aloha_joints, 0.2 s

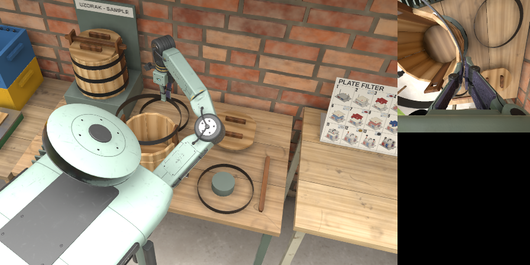R joints 26 119 -73 86 -60 108 -28, 664 200 321, -4 -1 -100, 99 12 -4, 3. Torso joints 618. Base. Camera -245 -530 1423, 56 35 -75, 55 -83 3
[0.449, 2.068, -1.272, 1.498, -1.039, 1.886, -0.484, 0.02, 0.618, 0.000, 0.000, 0.000]

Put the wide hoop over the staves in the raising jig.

[0.443, 2.062, -1.269, 1.497, -1.028, 1.886, -0.483, 0.00, 0.618, 0.000, 0.000, 0.000]
